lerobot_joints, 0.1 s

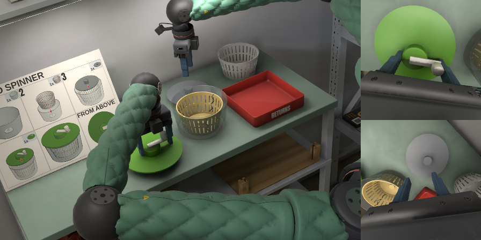R joints 111 32 -100 91 -73 91 -149, 825 -98 988, 0 0 -100, 45 -89 0, 50. L joints 110 48 -104 111 103 -86 39, 720 196 907, 0 0 -100, -39 -92 0, 84. Torso joints 467. Camera -256 1076 1963, 56 -57 -60, -77 -63 -11
{"right_j1.pos": 111.3, "right_j2.pos": 32.4, "right_j3.pos": -100.3, "right_j4.pos": 91.4, "right_j5.pos": -72.5, "right_j6.pos": 90.9, "right_j7.pos": -149.4, "right_grip.pos": 46, "left_j1.pos": 110.5, "left_j2.pos": 47.5, "left_j3.pos": -103.9, "left_j4.pos": 111.3, "left_j5.pos": 102.7, "left_j6.pos": -86.3, "left_j7.pos": 39.0, "left_grip.pos": 76, "t1.pos": 467.4}

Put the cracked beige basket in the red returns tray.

{"right_j1.pos": 112.5, "right_j2.pos": 31.6, "right_j3.pos": -99.7, "right_j4.pos": 96.0, "right_j5.pos": -71.2, "right_j6.pos": 90.4, "right_j7.pos": -144.6, "right_grip.pos": 46, "left_j1.pos": 110.5, "left_j2.pos": 47.5, "left_j3.pos": -103.9, "left_j4.pos": 111.2, "left_j5.pos": 102.7, "left_j6.pos": -86.3, "left_j7.pos": 39.0, "left_grip.pos": 67, "t1.pos": 466.7}
